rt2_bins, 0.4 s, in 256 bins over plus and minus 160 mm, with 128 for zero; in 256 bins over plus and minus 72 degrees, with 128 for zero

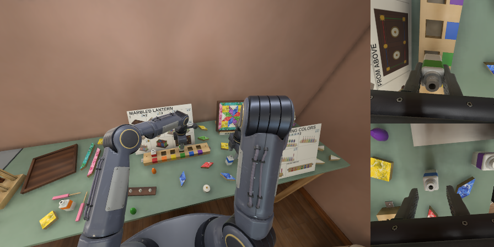R 404 -383 114, 0 0 -100, -100 0 0, 47. L 543 -99 95, 0 0 -100, -100 0 0, 31. Base. Camera 55 -19 734, 72 -16 -67, -21 -98 0

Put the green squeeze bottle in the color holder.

0 128 129 128 128 128 128 145 128 129 128 128 128 128 193 128 128 128
